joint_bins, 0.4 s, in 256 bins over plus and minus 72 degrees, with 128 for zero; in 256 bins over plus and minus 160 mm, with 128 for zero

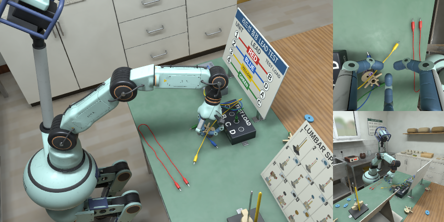R joints 18 33 52 -13 96 -170, 520 -232 98, -31 -20 -93, -85 49 18, 25, tips 0 -20 132, 18 10 132, -18 10 132. Torso joints 51. Base. Camera 178 -1123 1322, 15 65 -74, 94 -32 -10

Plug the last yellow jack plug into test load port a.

127 131 130 117 132 128 45 128 128 128 128 128 128 128 128 128 128 128 128 128
